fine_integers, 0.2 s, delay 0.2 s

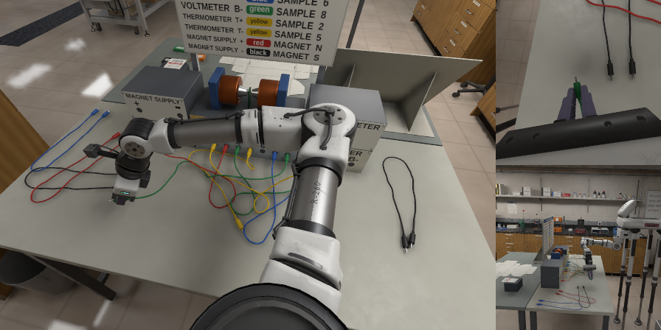R 524 408 66, -16 47 -87, 94 34 1, 11. Base. Head 12 49. Camera 247 16 594, 65 14 -75, 21 -98 0
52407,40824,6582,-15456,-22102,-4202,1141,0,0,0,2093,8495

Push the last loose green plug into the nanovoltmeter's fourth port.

53602,30298,8544,-18737,-19797,-5027,43,-7,3,1,2113,8467
